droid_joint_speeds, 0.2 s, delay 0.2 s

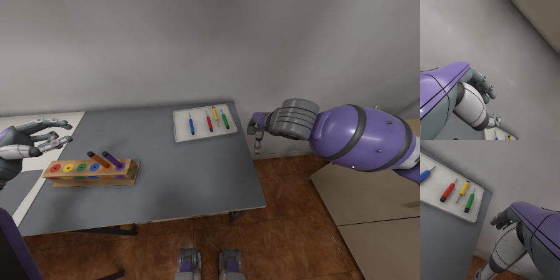R joints 77 55 -69 130 -147 82 -109, 457 -158 915, 0 0 -100, 100 0 0, 96, tips 15 -12 123, 21 106 124, 4 106 125, -13 107 122. L joints -13 29 49 122 118 -44 12, 366 357 1053, 51 -84 -17, -86 -49 -17, 28, tips 15 -25 125, 24 -67 125, 6 -68 126, -10 -40 66. Torso joints 445. Base. Head 0 54. Camera 153 0 1319, 58 0 -81, 0 -100 0

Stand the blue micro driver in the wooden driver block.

[0.00, 0.00, 0.00, 0.00, 0.00, 0.00, 0.00, 0.00, 0.000, 0.000, 0.000, 0.000, 0.000, 0.000, 0.000, 0.000, 0.000, 0.000, 0.000, 0.000, 0.34, 0.30, -0.30, -0.15, -0.06, -0.21, -0.39, 0.72, 0.000, 0.000, 0.000, 0.000, 0.000, 0.000, 0.000, 0.000, 0.000, 0.000, 0.000, 0.000, 0.000, 0.000, 0.000, 0.00, 0.00, 0.00]
